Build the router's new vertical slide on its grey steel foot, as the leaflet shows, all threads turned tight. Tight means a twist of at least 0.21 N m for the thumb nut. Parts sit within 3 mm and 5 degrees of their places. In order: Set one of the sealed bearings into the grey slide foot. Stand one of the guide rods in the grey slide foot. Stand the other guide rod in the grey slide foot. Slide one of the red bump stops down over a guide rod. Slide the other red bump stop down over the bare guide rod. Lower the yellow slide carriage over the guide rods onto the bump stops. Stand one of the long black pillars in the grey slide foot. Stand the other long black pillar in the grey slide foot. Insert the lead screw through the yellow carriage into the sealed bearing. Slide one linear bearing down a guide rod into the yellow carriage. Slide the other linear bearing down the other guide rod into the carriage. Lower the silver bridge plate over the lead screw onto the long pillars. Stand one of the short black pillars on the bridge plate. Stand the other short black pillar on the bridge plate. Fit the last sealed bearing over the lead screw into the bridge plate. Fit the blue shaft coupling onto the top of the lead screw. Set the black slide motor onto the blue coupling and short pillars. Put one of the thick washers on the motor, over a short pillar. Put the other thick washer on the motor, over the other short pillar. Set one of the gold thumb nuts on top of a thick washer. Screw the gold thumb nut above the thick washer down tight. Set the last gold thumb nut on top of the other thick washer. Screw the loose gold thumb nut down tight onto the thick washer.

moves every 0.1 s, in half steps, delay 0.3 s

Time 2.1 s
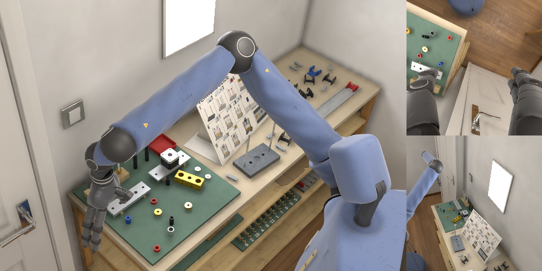C542 R444797482500600500460500408152t500408677i515590678m485590678e533692549

R502498497
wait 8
Rt500501500i500499500m500499500
R499494497t500509500i500491500m500491500
R499490497t500512500i500488500m500488500
R502492497t500511500i500489500m500489500
Rt500509499i500490499m500490499
Rt500507499i500489499m500489499
Rt500506500i500489500m500489500
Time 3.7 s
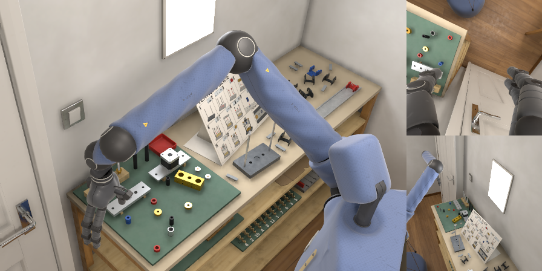C542 R444796482500600500460500408139t500418677i515580679m485580679e533691548

Rt500506500i500488500m500488500
Rt500507500i500488500m500488500
Rt500508500i500488500m500488500
R502496494t500508500i500488500m500488500
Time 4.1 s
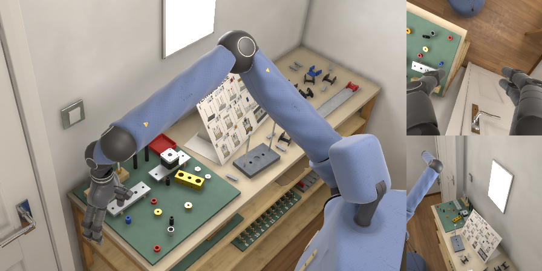C542 R444796482500600500460500408118t500427677i515567678m485567678e533691548

Rt500509500i500488499m500488499
Rt500509500i500488494m500488494
Rt500509500i500488489m500488489
Rt500509500i500487484m500487484
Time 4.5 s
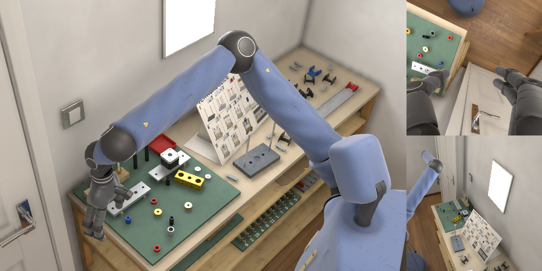C542 R444796482500600500460500408095t500436677i515553678m485553678e533691548

Rt500510499i500489487m500489487
R502496497t500512493i500489493m500489493
R502484497t500512488i500490498m500490498e497490498
R502468497t500512483i500494499m500494499e497472498
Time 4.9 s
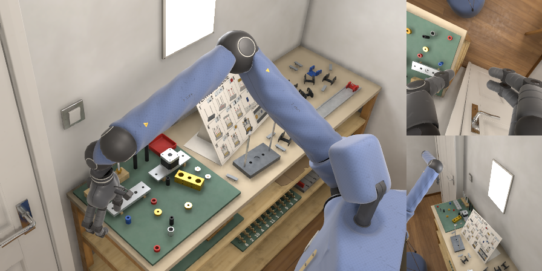C542 R444796482500600500460500408067t500447677i515536665m485536665e533691548

R502454497t500512488i500494500m500494500e497460498
R502446497t500509494i500496500m500496500e497458498
R501446498t500507498e497458498
R499452497t500505500e497460498
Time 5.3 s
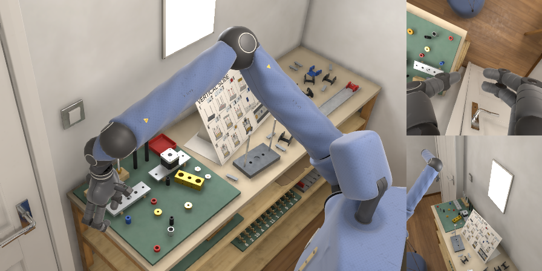C542 R444791482500600500460500408041t500463662i515526660m485526660e533688548

R499458497t500505500e494464498
R501460496i500499499m500499499e494464498
R502470497t500501500i500499500m500499500e492468502
Rt500501499i500499499m500499499
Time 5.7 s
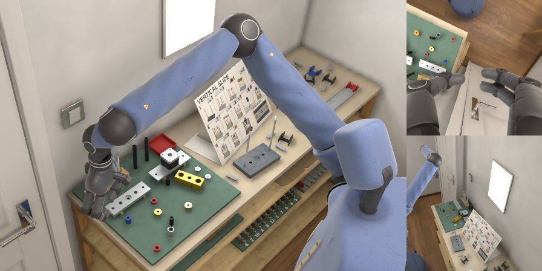C542 R444780482500600500460500408028t500472659i515522660m485522660e534678548

Rt500504498i500496499m500496499
Rt500502500i500499500m500499500
Rt500502501i500501501m500501501
Rt500500501
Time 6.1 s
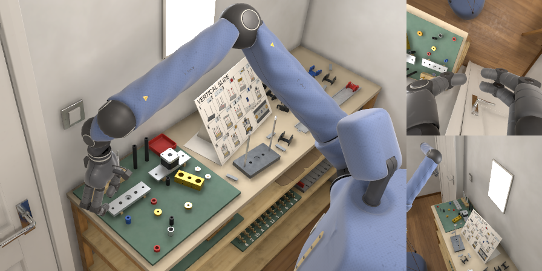C542 R444776482500600500460500408025t500474658i515522660m485522660e533671548

B500500499
Ri500501500m500501500 B503499491
B508497475
B512495459
B516494446
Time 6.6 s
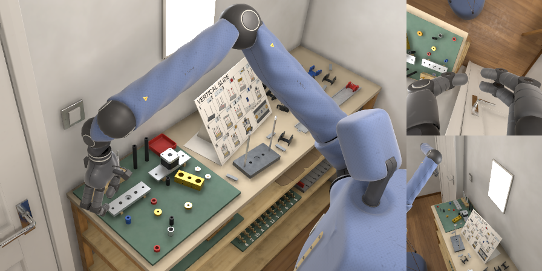C542 R444776482500600500460500408023t500476659i515522660m485522660e533671548

B519493437
B520492433
B519493436
B516494444
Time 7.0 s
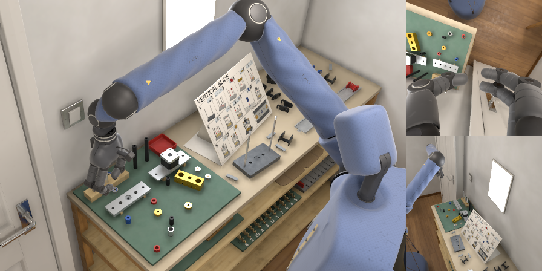C542 R446776505500600500450500413023t500476659i515522660m485522660e541671561

B513495457
B508497473
hold
hold
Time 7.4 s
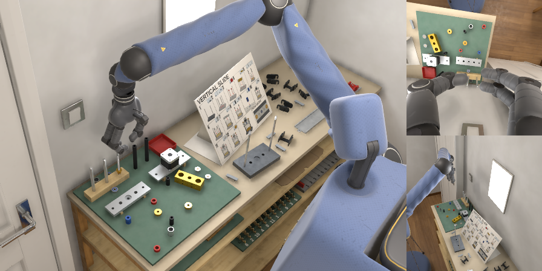C542 R455776545500600500434500424023t500476659i515522660m485522660e559671581

hold
hold
hold
R498494501t500498500i500502500m500502500
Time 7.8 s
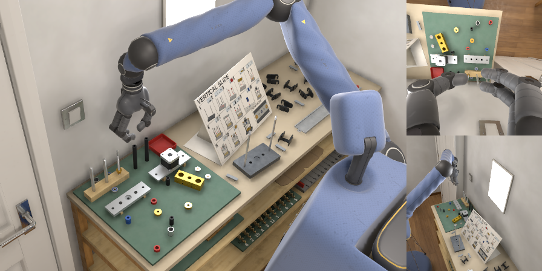C542 R458776553500600500431500428023t500476659i515522660m485522660e564671586

R494494498500498500500
R489516501499498502500
R484544504498498501500
R483560508498496501500
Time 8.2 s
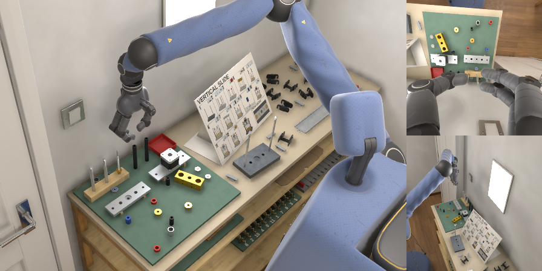C542 R458776554500600500431500428024t500476659i515522660m485522660e564671586

R481562510497496503500
R484560506e482538520
R486562507499498504500e479538517
R482572506499496504500e476548521
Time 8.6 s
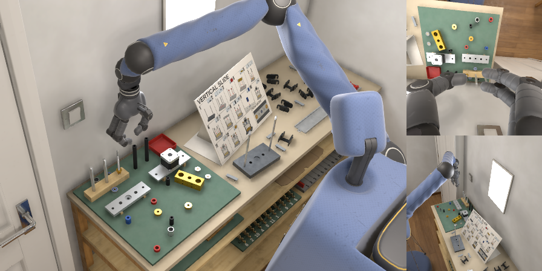C542 R455784555500600498433499426027t500475658i515524660m485524660e561676588

R479586511497494503500e471558525
R476594512497494503500e469564525
R474596512497496503500e471568525
R476598512497496505500e471570524
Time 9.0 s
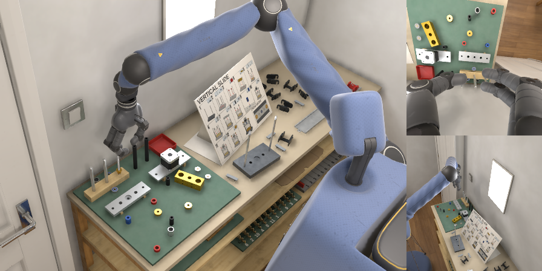C542 R451798557498600497434496425027t500475658i515524660m485524660e557685593

R476598512497496505500e472570520
R476596512497496505500
R476596514498496506500
R476592512499494504500
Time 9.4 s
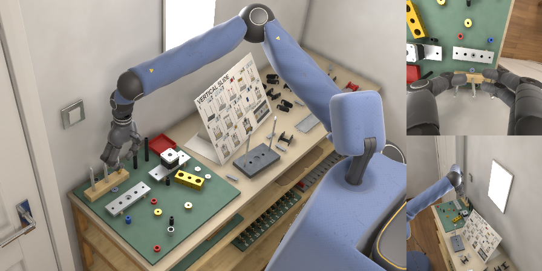C542 R445820561496600494437493422027t500475658i515524660m485524660e550698597

R479584511499496504500e474562506
R483562508499498504500e482548506
R491538504499498504500e490532506
R496516501
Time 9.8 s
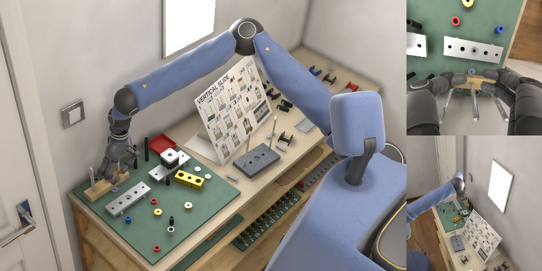C542 R440841564494599492441490420027t500475658i515524660m485524660e544713600

hold
hold
R501498496
hold
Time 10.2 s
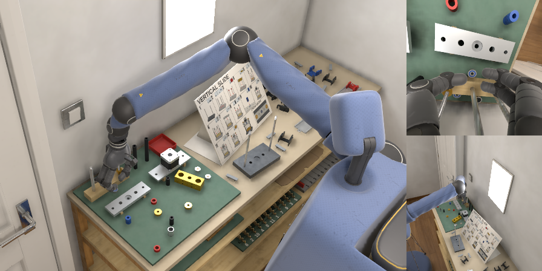C542 R438851566493599491442488419027t500475658i515524660m485524660e542719601

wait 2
R501496498
hold
R501498498
hold
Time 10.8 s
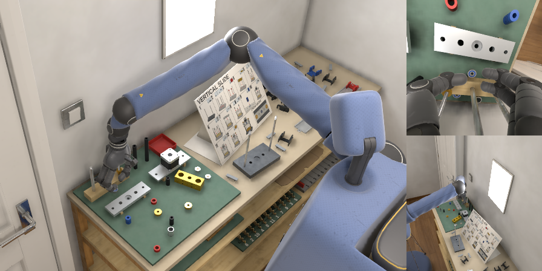C542 R438851565492599491442488419027t500475658i515524660m485524660e542719601

hold
R501512498500506500500
R499528498500510500500
R499542498500508500500
R501548496
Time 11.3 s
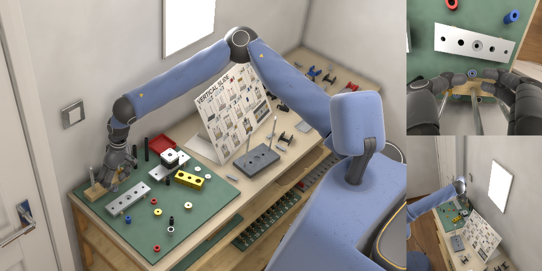C542 R438851566492599491442488420027t500475658i515524660m485524660e542719601

R501542496
R501528498
R501514498
Re493504494
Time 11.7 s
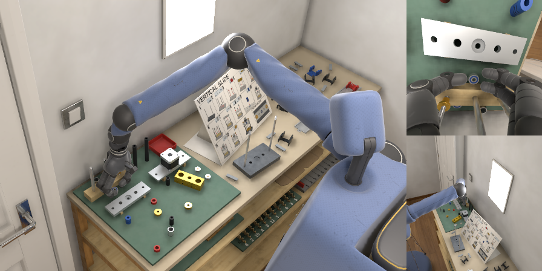C542 R438861566492599491438488423027t500475658i515524660m485524660e541726602

hold
Rt500499502
Rt500499502
hold
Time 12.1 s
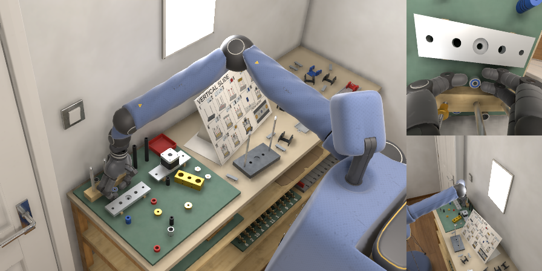C542 R438864566492599491438488422026t500475657i515524660m485524660e540728602

hold
Rt500498503
hold
hold
Rt500497503
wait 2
Rt500500502i500497500m500497500
Rt500504501i500495500m500495500
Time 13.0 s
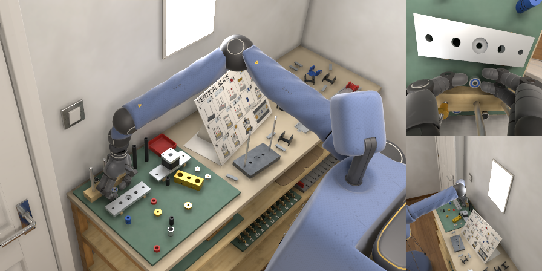C542 R437863566492599491438488422026t500476658i515524660m485524660e539728602

Ri500495500m500495500
Rt500503500i500495500m500495500
Rt500502501i500495500m500495500
Rt500497501i500495500m500500499
Ri500495500
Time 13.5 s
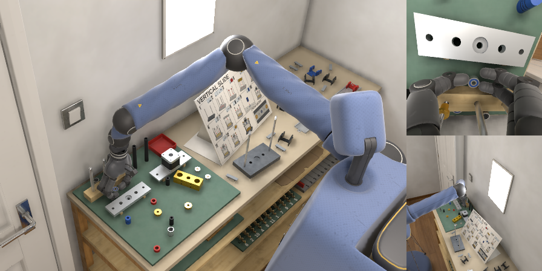C542 R438864566492599491438488423018t500479658i515520660m485520660e539728602

Rt500497500i500495500
Ri500495500
Ri500495500
Rt500500502i500498500
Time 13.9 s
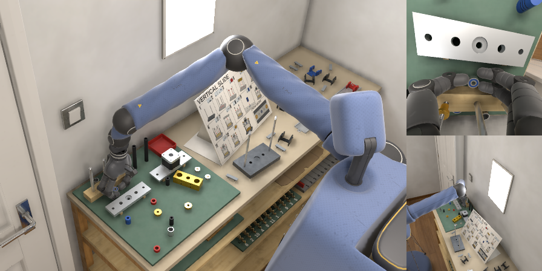C542 R437864566492599491438488422016t500478658i515514660m485520660e539728602

Rt500505500i500497498m500496499
Rt500510497i500493496m500492497
Rt500514493i500490493m500488494
hold
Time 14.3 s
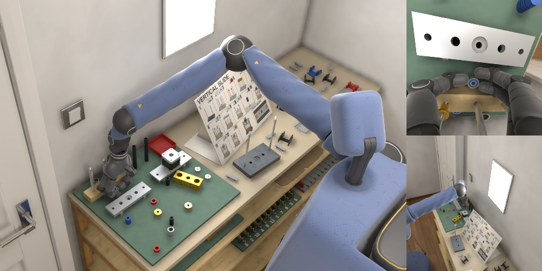C542 R437864566492599491438488422014t500478657i515509660m485520660e539728602

Rt500513493i500494497m500486494
Rm500485494
Rt500513493i500498500
Rt500514493i500498500m500483494
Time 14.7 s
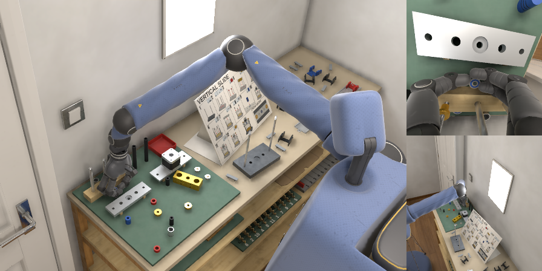C542 R438864566492599491438488423006t500482657i515500654m485520659e540728602

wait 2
R501482496
R504460491
R520442472t500514492i500497499m500480491
R537440445e516458500
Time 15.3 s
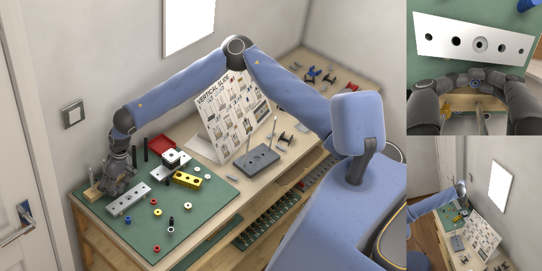C542 R438864566492599491438488423003t500483658i515498654m485520660e540728602

R548452428i500496499m500478489
R554472419
R556488418501500498500e502490499
R557496416i500496498m500477487e498492493
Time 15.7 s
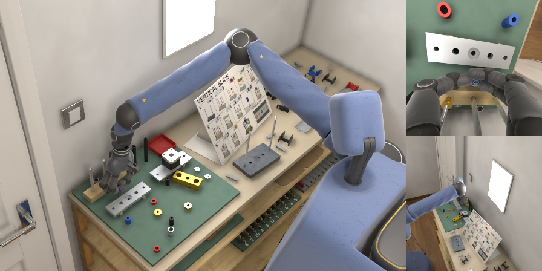C542 R441854560491599491438488423002t500485658i515498655m485521663e543721603

R557500414e494498492
R557502416e493504494
R555506417e489508493
R551518422e484514490
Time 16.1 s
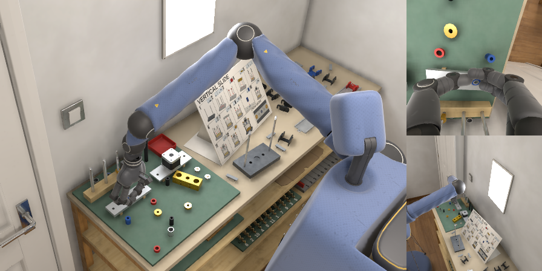C542 R453850543491599492438488423001t500485658i515497655m485521664e545716603

R538538442
R524556465
R510554484
R503538495
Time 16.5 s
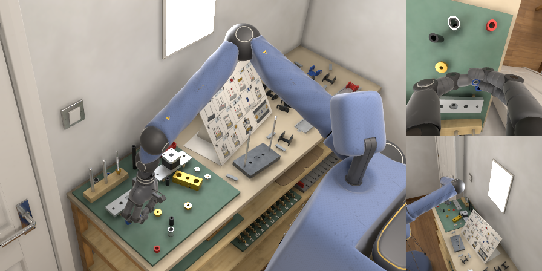C542 R465852525492599492438488423001t500485658i515497655m485521664e543717600

R501518498t500513493m500477486
Rm500479488
R501508498
hold
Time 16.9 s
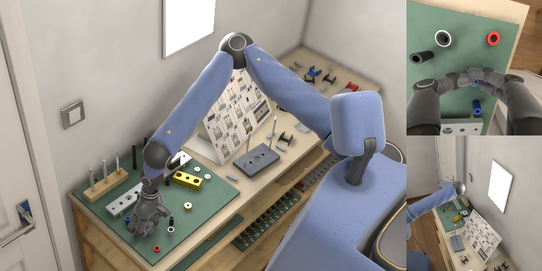C542 R468862521492599491438488423002t500484659i515497656m485520662e539724600

R499498498500500500500
hold
R501500498m500478488
hold
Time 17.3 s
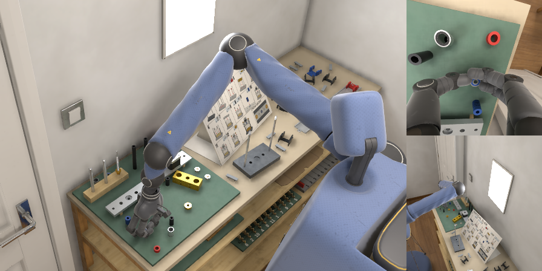C542 R468862521491599491438488423002t500484659i515497656m485521662e539725600

R501498498
hold
hold
hold
Rt500513493m500480490
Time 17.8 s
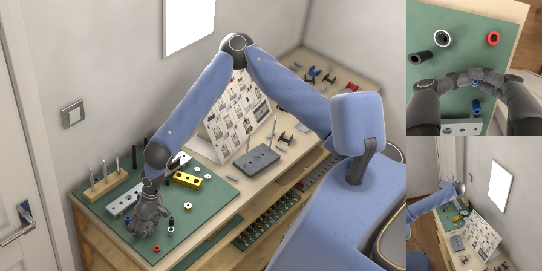C542 R468862521491599491438488423002t500484659i515497656m485520662e539724600

Rt500506497i500498499m500489495
Rt500499500i500501500m500499500
Rt500498500i500502500m500502500
Rt500497500i500503500m500503500
Rt500496500i500504500m500505500
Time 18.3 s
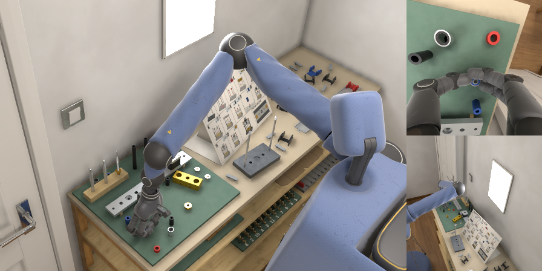C542 R468862521491599491438488423002t500484659i515497656m485520662e539724600

Rt500492500i500515502m500508499
Ri500522503
Ri500520503m500502498
Ri500513502m500497499
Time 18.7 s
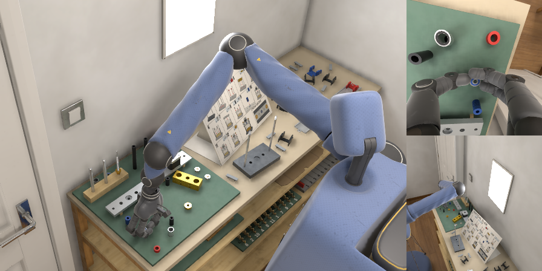C542 R468862521491599491438488423007t500481659i515499656m485523662e539725600

Ri500506501
Ri500503501m500497500
hold
hold
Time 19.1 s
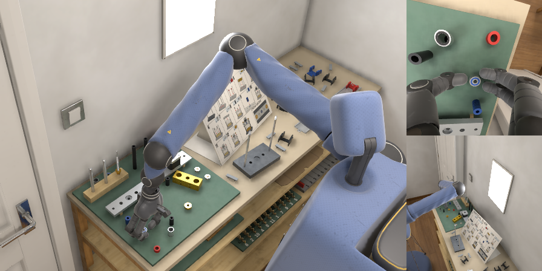C542 R468862521491599491438488423027t500475659i515521659m485527660e539724600

Rt500502499i500499500m500499499
R501494498500494500500
R501490498501488498500t500504498i500497499m500497499
R500486500502482499500t500501500i500499500m500499500
R498486499502476499500t500502499i500498499m500498499
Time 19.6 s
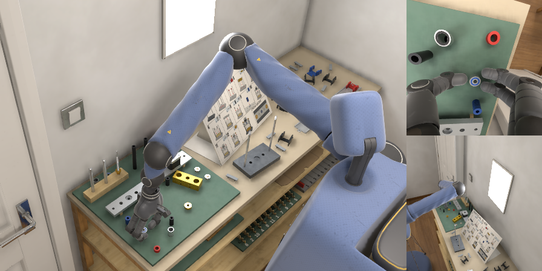C542 R468862521491599491438488422026t500475659i515523660m485524660e539724600

R498484499502472499500t500499501i500501501m500500501
R498486499502472499500
R498486499502472499500m500500501e497480487
R498486499501472498500e499478487
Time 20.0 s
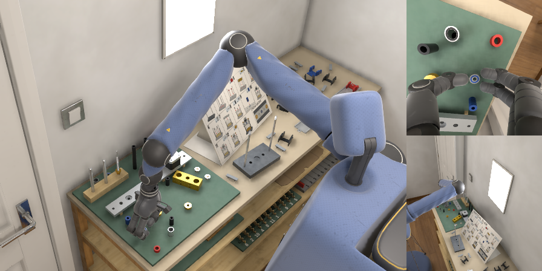C542 R468860521494599491451489414022t500478658i515521659m485522659e539722599

R496484501500468500500
R496484501500466500500
R496482501501466498500
R498482499502466499500
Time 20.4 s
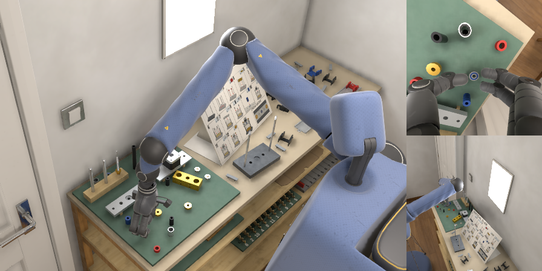C542 R468857522497600491470490405023t500477659i515522660m485522660e539717596

R498484499500468500500
R498486499500470500500e498480485
R498488501501478498500
R499490498500486500500
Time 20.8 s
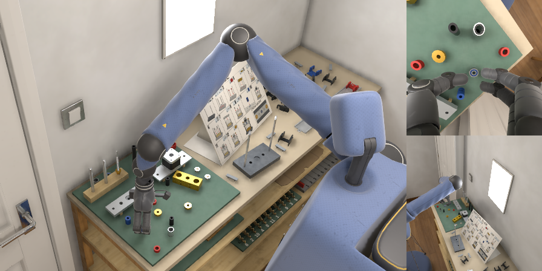C542 R467854522499600491496491401023t500477659i515522660m485522660e539712594

R499496498500494500500
hold
R501498498
hold
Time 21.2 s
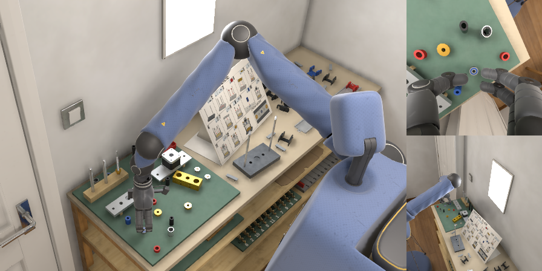C542 R467852523501600490510490401023t500477659i515522660m485522660e539709591

R501500496
R499516496
R498532493
R498542493
R499542498
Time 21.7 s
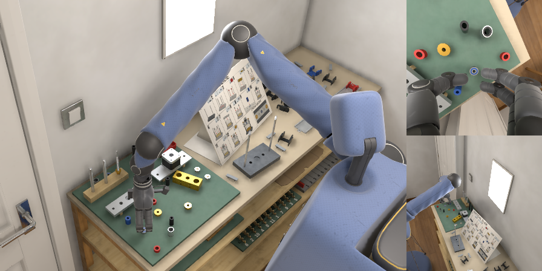C542 R467852523501600491510490401023t500477659i515522660m485522660e539708591

R501536498
R503526497e490518497
R501512498
hold
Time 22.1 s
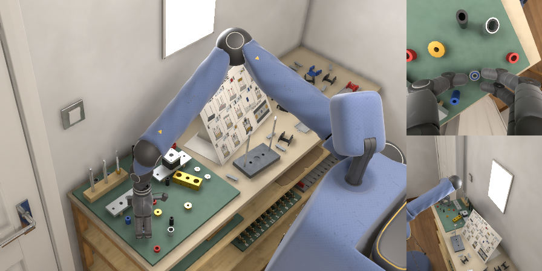C542 R466861522501600491510490401023t500477659i515522660m485522660e536715591

hold
hold
Rt500499501
R501500496
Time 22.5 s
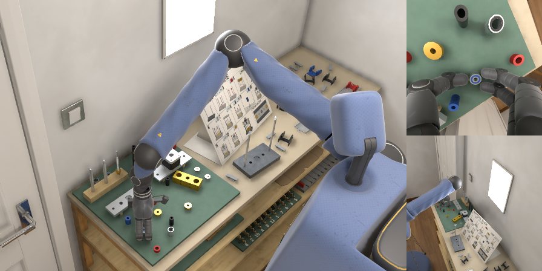C542 R466864522501600491510491401023t500477658i515522660m485522660e535716591

hold
R501500496500498500500
Rt500498502
hold
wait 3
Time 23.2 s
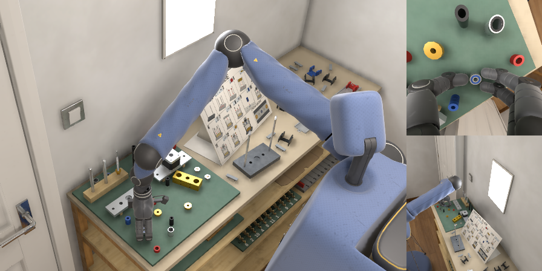C542 R466864522501600491511491401023t500477658i515522660m485522660e535716590

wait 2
Rt500498502
hold
Rt500504501i500495500m500495500
Rt500504500
Rt500504500i500495500m500495500
Rt500503500i500494500m500495500
Ri500495500m500495500
Rt500498501i500498500m500499500
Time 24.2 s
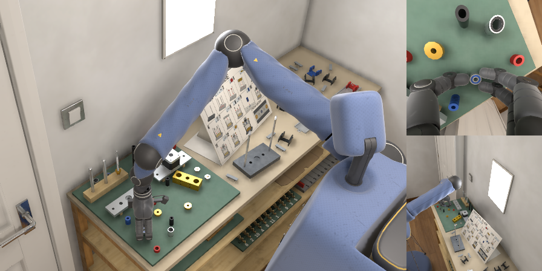C542 R466864523501600491511491401016t500480658i515518660m485519660e535716590

Rt500503498i500497498m500497498
Rt500508495i500493495m500493496
Rt500513492i500489493m500489494
hold
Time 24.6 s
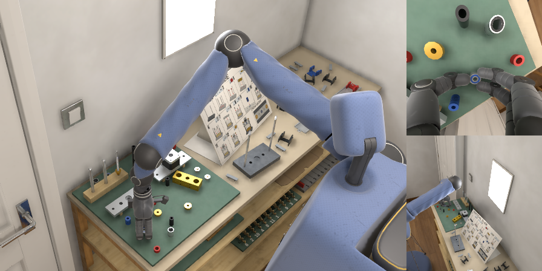C542 R466864522501600491511491401012t500481658i515515661m485516661e535716590

Rt500514493i500488494m500488494
hold
hold
hold
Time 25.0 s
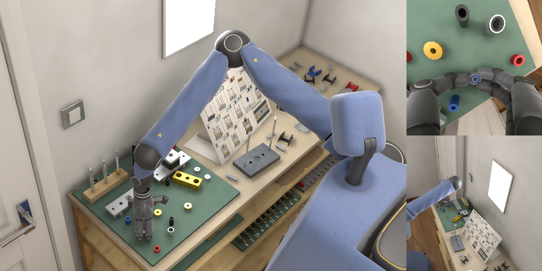C542 R466864522501600491511491401011t500482657i515515660m485515660e535717591

R511482507
R522464518
R538452530
R550452540e552464540
R554454547e559460544
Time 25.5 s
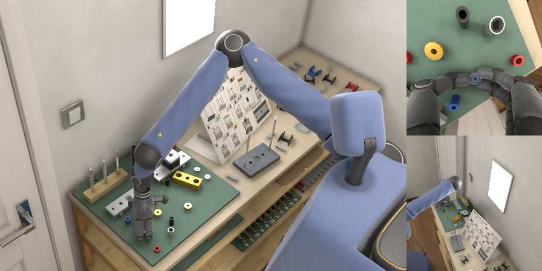C542 R467863523501600491511491401011t500482658i515515661m485515660e536716591

R556454548e561464543
R557452550e567464544
R563450551e573462546
R568446557e581458546
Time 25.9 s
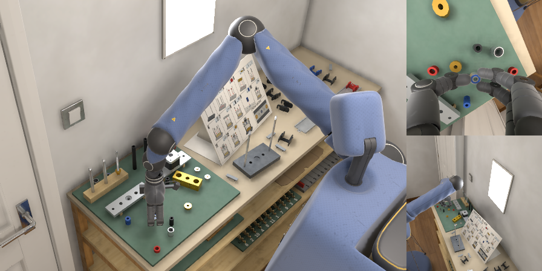C542 R477853532501600491511491401011t500482658i515515661m485516660e547707600

R569444559e586460543
R571444560e592462542
R571444560e597464540
R571444562e600464536
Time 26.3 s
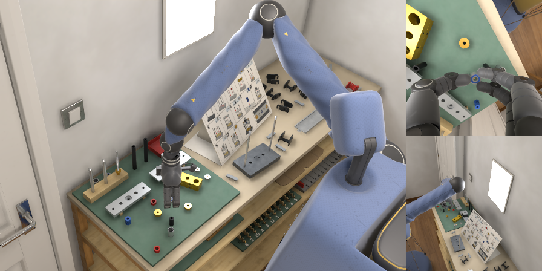C542 R490842544500600490511491401011t500482658i515515661m485515660e563698610

R569442561e602466530
R569442559e603468527
R571444560e605472525
R571444562e608476522
